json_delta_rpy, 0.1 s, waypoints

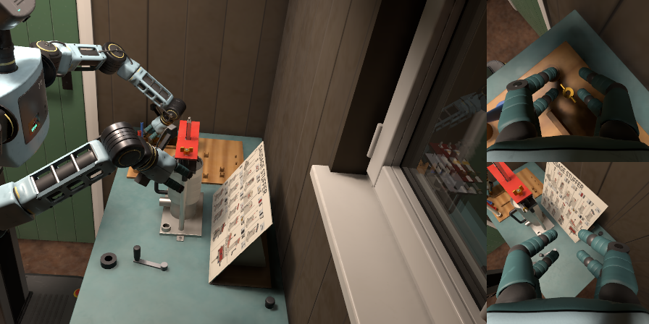R 534 -290 1219, 46 54 -71, 76 -64 0, 28, tips 19 -22 131, 19 22 131, -19 22 131, -19 -23 131. L 387 516 815, -43 37 -82, 65 76 0, 30, tips 19 23 131, 19 -23 131, -19 -23 131, -19 24 131. Base. Camera 571 -1144 1870, 11 82 -57, 99 -4 13

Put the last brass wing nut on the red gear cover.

{"right": {"position": {"x": 0.2, "y": 0.4, "z": 0.1}, "grip": 0.26, "thumb": {"thumb_x": 0.0, "thumb_y": 0.4, "thumb_z": 0.0}, "index": {"index_x": 0.0, "index_y": 0.8, "index_z": -0.1}, "middle": {"middle_x": 0.0, "middle_y": 0.7, "middle_z": 0.1}, "ring": {"ring_x": 0.0, "ring_y": 0.1, "ring_z": 0.1}}, "left": {"position": {"x": -0.1, "y": 0.1, "z": -0.5}, "rotation": {"roll": 0.0, "pitch": 0.1, "yaw": 0.0}, "grip": 0.25, "thumb": {"thumb_x": 0.0, "thumb_y": -2.5, "thumb_z": 0.0}, "index": {"index_x": 0.0, "index_y": 2.5, "index_z": 0.0}, "middle": {"middle_x": 0.0, "middle_y": 2.3, "middle_z": 0.1}, "ring": {"ring_x": 0.0, "ring_y": -3.1, "ring_z": 0.0}}}
